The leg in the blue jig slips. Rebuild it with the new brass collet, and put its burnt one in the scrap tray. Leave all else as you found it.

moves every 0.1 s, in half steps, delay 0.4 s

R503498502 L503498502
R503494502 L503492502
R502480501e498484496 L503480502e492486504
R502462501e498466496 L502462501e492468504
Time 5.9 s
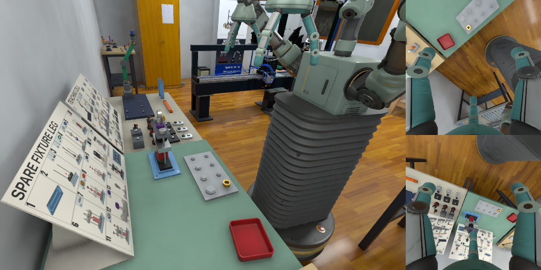C530 R540521468500600500524500403142t500418647i571541647m429541647e560488531 L546516375500600500476500597142t500582647i571459647m429459647e612482364

R502446501e499450494 L502446501e494452505
R503440502e502446494 L503438502e493446510
R503442502e502448494 L503440502e493448510
R503446502e499452494 L503446502e492452507
R502450501e498454496 L502450501e492454504
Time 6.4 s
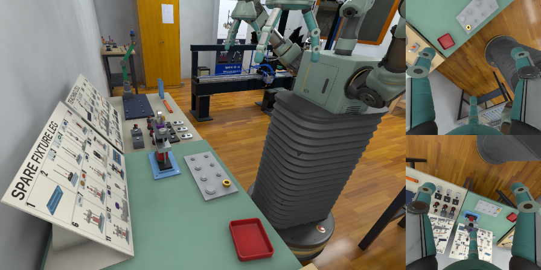C530 R540517468500600500524500403142t500418647i571541647m429541647e561483530 L546512375500600500476500597142t500582647i571459647m429459647e612477365

R502450501e498454496 L502450501e493454502
R503456500e494458498 L503456502e492458497
R504470501e490470500 L503472502e495470491
L504488501
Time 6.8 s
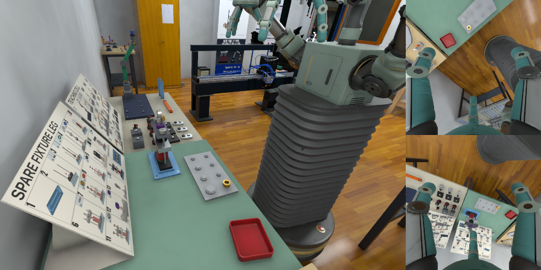C530 R540507468500600500524500403142t500418647i571541647m429541647e561473530 L547502375500600500476500597142t500582647i571459647m429459647e612468366

hold
hold
hold
R503496502
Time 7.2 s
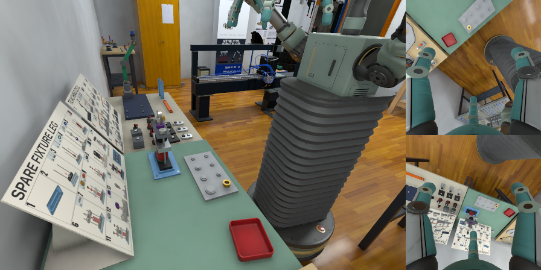C530 R540500468500600500524500403142t500418647i571541647m429541647e560467531 L547495375500600500476500597142t500582647i571459647m429459647e612461364

hold
B502501501
B508503503
B517506505
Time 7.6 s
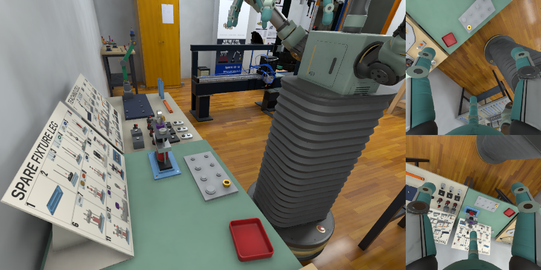C530 R540500468500600500524500403142t500418647i571541647m429541647e560467531 L546495375500600500476500597142t500582647i571459647m429459647e612461364

B525510508
B533513511
B539516513
B545518515
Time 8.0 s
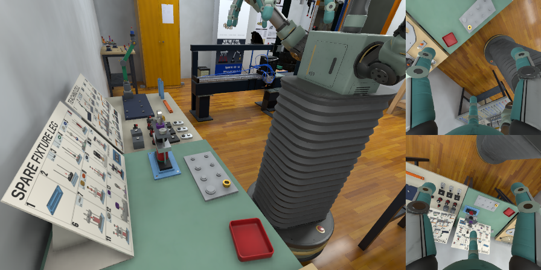C530 R539500466500600500525500403142t500418647i571541647m429541647e557467528 L546494373500600500475500597142t500582647i571459647m429459647e610461362

B549519516
B551520517
B552520517
B551520517
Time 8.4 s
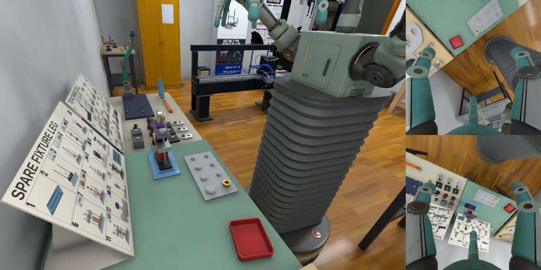C530 R523501451500600500528500404142t500418647i571541647m429541647e541467514 L534495358500600500472500596142t500582647i571459647m429459647e600461351

B550520517
B547519516
L506496503 B542517514
B536514512
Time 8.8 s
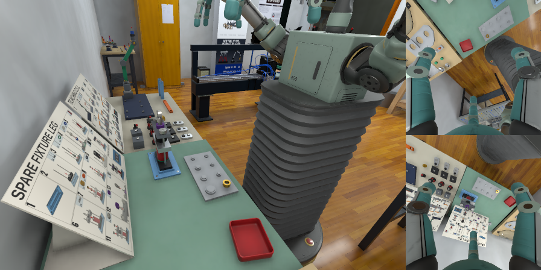C530 R506500431500600500533500406142t500418647i571541647m429541647e520467495 L521495339500600500467500594142t500582647i571459647m429459647e587461334

B529511509
B521508507
B513505504
hold
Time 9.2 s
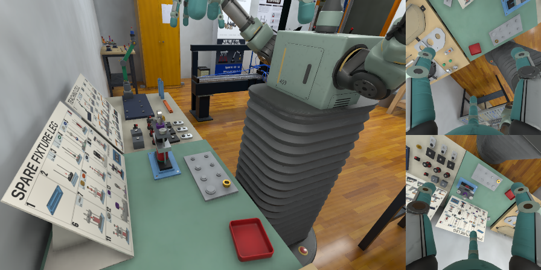C530 R492501413500600500537500407142t500418647i571541647m429541647e504467478 L511495321500600500463500593142t500582647i571459647m429459647e578461320

hold
hold
hold
hold
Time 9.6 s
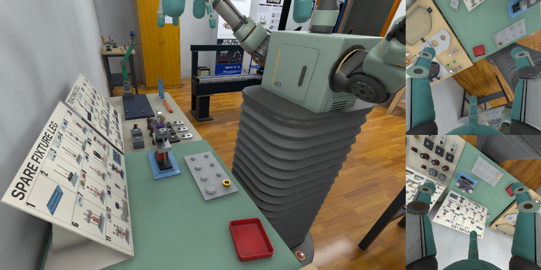C530 R488500407500600500538500408142t500418647i571541647m429541647e498467473 L507495316500600500462500592142t500582647i571459647m429459647e575461315

R490516496500484500500t500502500i499499500m501499500 L513518496500496500500t500498500i498501500m502501500
R485532495500464500500t500510500i492495500m508495500 L534536495500490500500t500490500i491505500m509505500
R477558494500438500500t500512500i490494500m510494500 L565562493500482500500t500488500i490506500m510506500
R472578491500418500500t500510500i491495500m509495500 L585580490500476500500t500490500i490506500m510506500
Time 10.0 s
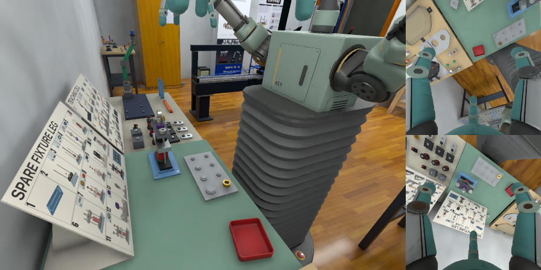C530 R488500408500600500538500408142t500418647i571541647m429541647e498467473 L508495317500600500462500592142t500582647i571459647m429459647e574461316

R463598488500400500500t500507499i491495499m509495499 L598596486500472500500t500493500i491505500m509505500
R456606486500390500500t500506500i491495500m509495500 L601602484500472500500t500494500i490506500m510505500
R452612485499386501500t500505500i490495500m510495500 L602606485500472500500t500495500i490506500m510505500
R452610485499386501500t500506500i490494500m510494500 L601606486501470499500t500494500i490506500m509506500
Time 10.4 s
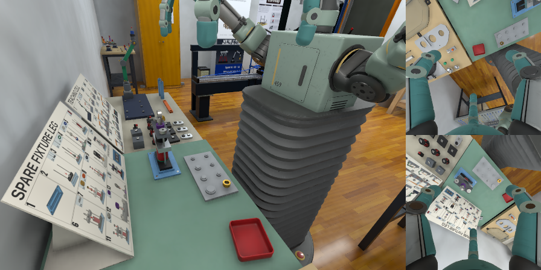C530 R484510406500600500566500425123t500430647i561535647m439535647e494472473 L517505315500600500453500588123t500570647i560465647m440465647e584467305

R458602488499394501500t500507500i490494500m510494500 L602604488501470499500t500493500i490506500m509506500
R463588491500406500500t500508500i490494500m510494500 L601602489501470499500t500492500i490506500m510506500
R475566494500428500500t500508500i490494500m510494500 L598598489500472500500t500492500i490506500m510506500
R483544497500450500500t500508500i490494500m510494500 L589592489500474500500t500491500i490506500m510506500
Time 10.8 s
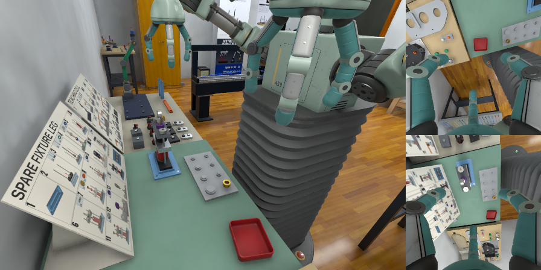C530 R475530403500600500599500485101t500438647i549528647m451528647e488483472 L535524312500600500438500579100t500562647i548472647m452472647e600481290

R492522500499474501500t500508500i489494500m511494500 L571572493500480500500t500491500i489506500m511506500
R496508501t500510500i489494500m511494500 L550550497501486499500t500490500i489506500m511506500
Rt500512500i489494500m511494500 L525524501t500488500i490506500m511506500
Rt500512500i495497500m505497500 Lt500488500i495503500m505503500
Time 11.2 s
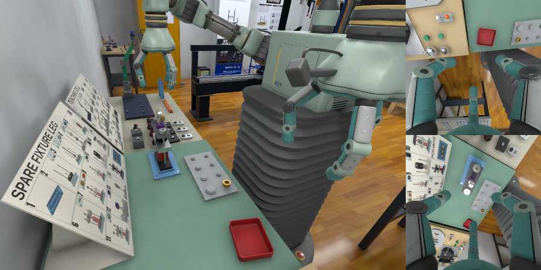C530 R470543401501600501594499534075t500448647i537521647m463521647e485490470 L552543309500600500425500566075t500552647i536479647m463479647e616498283

Rt500512500i495497500m505497500 L503498503t500487500i496502500m504503500
Rt500512500 Lt500496499i497501499m503502499
Rt500509497i486492495m514492495 Lt500490497i485508494m515509494
Rt500503500i499500500m501500500 Lt500496500i499500500m501500500
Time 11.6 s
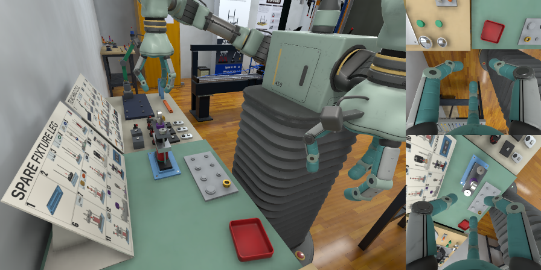C530 R469545401500600500593500538048t500462647i525515647m475515647e484491470 L559550308500600501421500561047t500537647i525486647m475486647e622504282

Rt500501501 Lt500497501
Ri506503502m494503502 Lt500498500i500501500m501500500
Rt500501500 Lt500499500i503499501m497498501
hold
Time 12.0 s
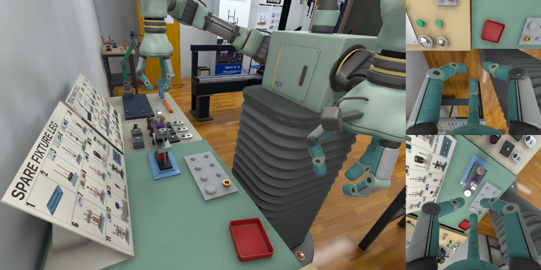C530 R469545401500600500593500538027t500474645i517510645m483510645e484491470 L559550308500600501421500561027t500527645i516490644m484491644e623504282

hold
hold
hold
R503496506 L503494503
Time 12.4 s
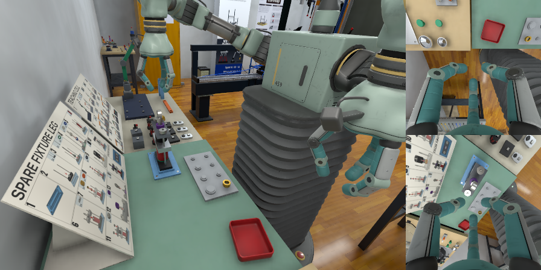C530 R469545401500600500593500538035t500474647i522513647m478513647e484491470 L559550308500600501421500561034t500526646i521488646m479488646e623504282

L503494506
R503496506
hold
hold
R500516508t500498500i502501500m498501500
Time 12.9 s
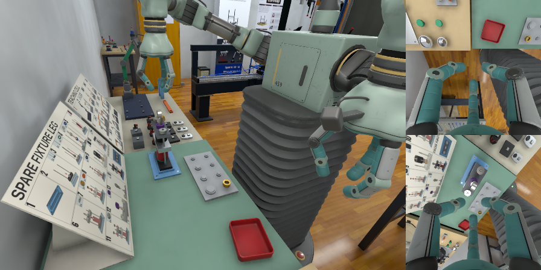C530 R469545401500600500593500538035t500474646i522513647m478513647e484490470 L559550308500600501421500561036t500526646i522487647m478487647e623504282

R496538513
R493568518
R491584520
R494586514
R498576507
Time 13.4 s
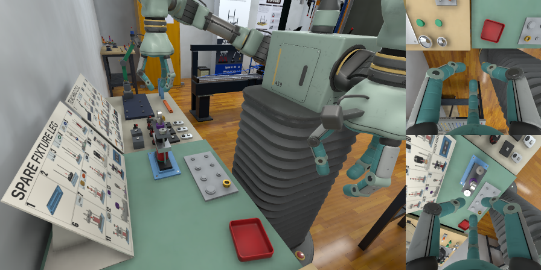C530 R469546402500600500593500538038t500473647i523513647m477513647e484492471 L559549309500600501421500561036t500526646i522487647m478487647e623504282

R503556503
R503540503
R503528503
R501524504
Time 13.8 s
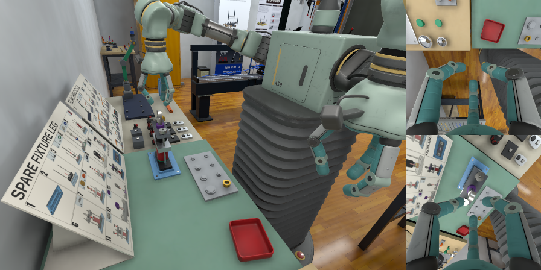C530 R468561404500600500593500538040t500472647i524514647m476514647e481501473 L559549309500600501421500561036t500526646i522487647m478487647e623504282

hold
hold
R501498501
hold
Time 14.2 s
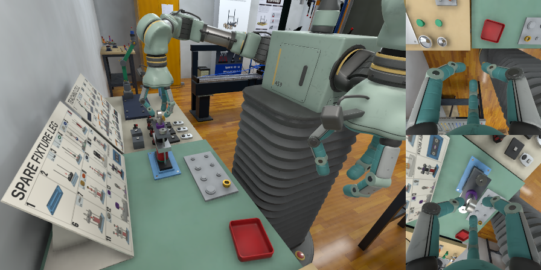C530 R468569404500600500593500538040t500472647i524514647m476514647e480506474 L559549308500600501421500561036t500526646i522487647m478487647e623504282

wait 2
Rt500504500i496498500m504498500
Rt500512500i489494500m511494500
Rt500512500i489494500m511494500
Rt500512500i489494500m511494500
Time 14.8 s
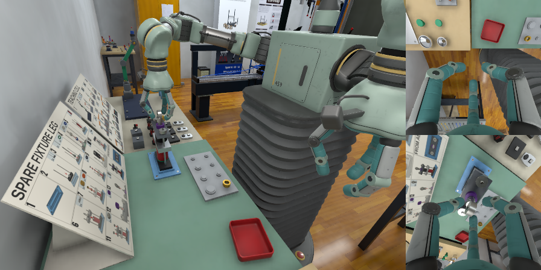C530 R468570404500600500593500538040t500472647i524514647m476514647e480506474 L559549309500600501421500561036t500526646i522487647m478487647e623504282

Rt500502498i497498497m503498497
Rt500503497i496497496m504497496
Rt500508496i492494495m508494495
R500498503499490499500t500511497i492494497
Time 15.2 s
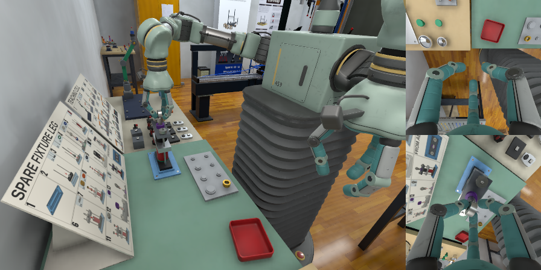C530 R468570404500600500593500538017t500483647i514508647m486508647e480506474 L559549309500600501421500561036t500526646i522487647m478487647e623504282

R500500503499476499500t500511497m507494498
R500500503500464500500t500512495i493493497m506494497
R501500504500458500500t500512495i493491496m507493496
R503500503500452500500t500513494i493489495m508492495
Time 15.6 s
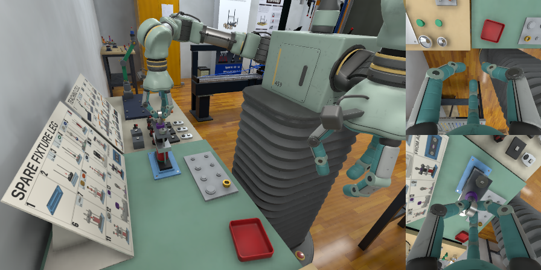C530 R468570404500600500592500539012t500483647i510507645m490507645e480506474 L559549309500600501421500561036t500526646i522487647m478487647e623504282

R503500503500448500500t500514493i493488494
R503500503500440500500t500515492i494487493m509492494
R501500501500434500500t500516492i494485493m510492493
R500500503500424500500t500518491i495483493m512492493
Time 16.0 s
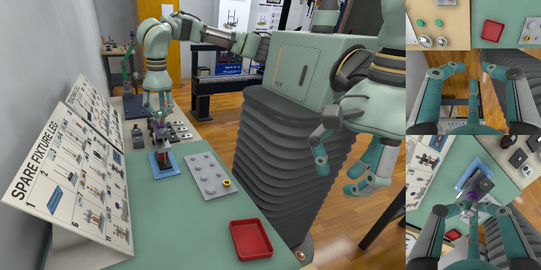C530 R467570404500600500580500560009t500484647i508509645m491506645e480505474 L559549309500600501421500561036t500526646i522487647m478487647e623504282

R500500503500414500500t500519490i496481493m513492492
R500500503500394500500
R500500503501376499500t500521489i495480492m514491491
R499500501501364499500t500521488i492482490m513488490
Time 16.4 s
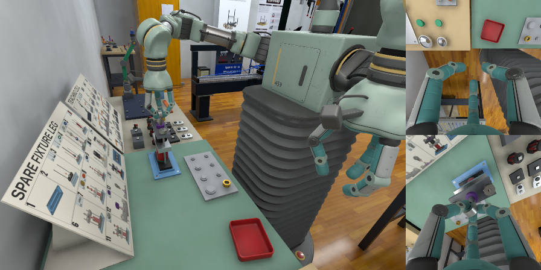C530 R467570405500600500551500586009t500484647i505510644m490504645e480504474 L559549309500600501421500561036t500526646i522487647m478487647e623504282

R499500501500362500500t500522488i490482489m512486490
R497500500500362500500t500523487i488482488
R499500499500362500500i487481488m512484489
R499500499500362500500i487481487m513483488
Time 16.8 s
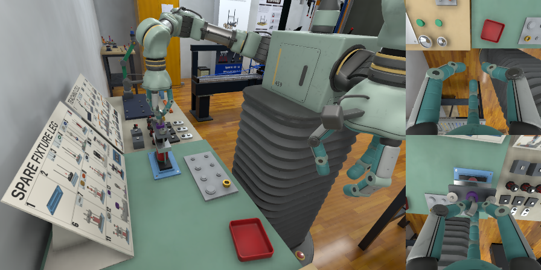C530 R466570405500600500482500598007t500485647i508506645m494507645e481501473 L559549309500600501421500561036t500526646i522487647m478487647e623504282

R500500497500360500500t500523487i486480486m514483487
R501500499500360500500t500524486i485480485m514482486
R503500497500360500500
R504500499500362500500t500526485i484479484m515481485
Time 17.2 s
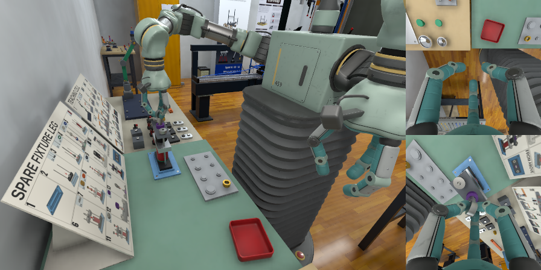C530 R466570404500600500414500551007t500485646i508506645m494507645e482499472 L559549309500600501421500561036t500526646i522487647m478487647e623504282

R504500499499370501500
R504500501500410500500
R504500501500454500500
Ri485479485m514480486
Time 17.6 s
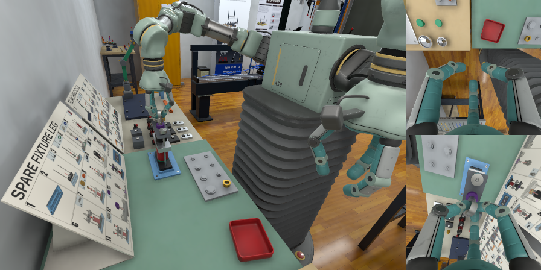C530 R466570403500600500405500468007t500485646i508506645m494507645e482497471 L559549309500600501421500561036t500526646i522487647m478487647e623504282

hold
hold
R501498504
Rt500526484i487479485m513480486
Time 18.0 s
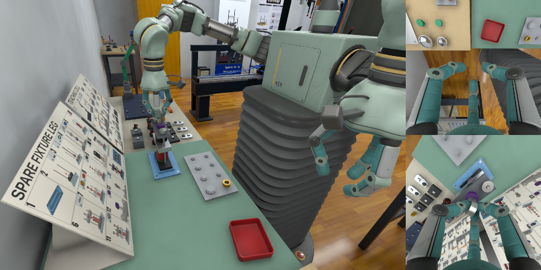C530 R466570403500600500426500433007t500485646i508506645m494507645e482496470 L559549309500600501421500561036t500526646i522487647m478487647e623504282

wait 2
R503500503t500517492i490490493m510491493
R503502503499504501500t500503499i499498499m501498499
R503502503499510501500t500499500i501500500m499500500
R503502503500518500500t500497500i502500500m497501500
R501502504499534499500t500496500i503500500m496501500
R501502504499554499500t500494500i507503500m491503500
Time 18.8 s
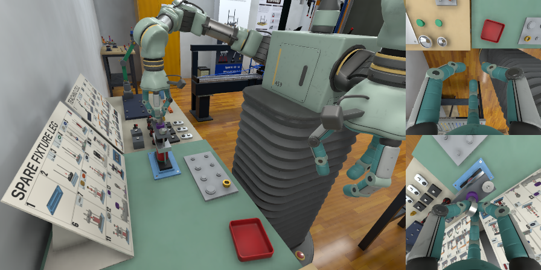C530 R466570403500600500425500434008t500484647i508507645m493508645e482496470 L559549309500600501421500561036t500526646i522487647m478487647e623504282

R501502507500586500500t500491500i512505501m487504501
R503502509500612500500i509504501m486503501
R503500509500628500500t500499500m490501501
R503500506500632500500m498500501
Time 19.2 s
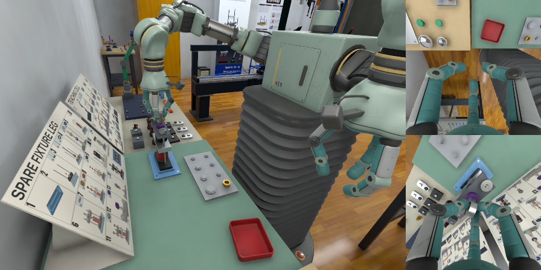C530 R466570403500600500414500449017t500480647i511508645m490510645e482497471 L559550308500600501421500561036t500526646i522487647m478487647e623504282

R503500506500632500500
R504500504500632500500t500501500
R504500504500632500500
R504500504500634500500
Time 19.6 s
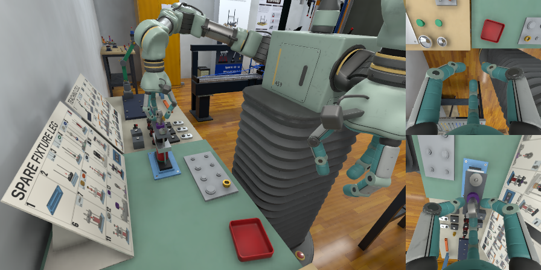C530 R466571404500600500402500520034t500475647i520512646m477513646e482499472 L559549309500600501421500561036t500526646i522487647m478487647e623504282

R506500503500634500500
R504500504500634500500
R504500501500632500500
R504502501500632500500
